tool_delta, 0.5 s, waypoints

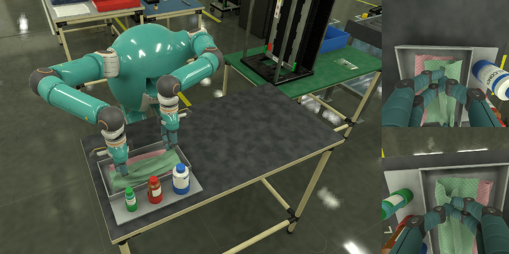R -219 724 596, -1 100 0, -44 0 90, 0, tips 0 4 142, 12 17 144, -12 15 146. L -65 700 701, 0 99 -13, 43 -12 -89, 0, tips 0 -3 143, 12 -10 144, -12 -1 146. Base. Camera 798, 1 66 76, 100 -1 0

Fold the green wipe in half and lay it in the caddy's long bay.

R500515514483500500500t500509495i500498499m500488496 L501472527511497499501t500490494i500504499m500512495 B500500500
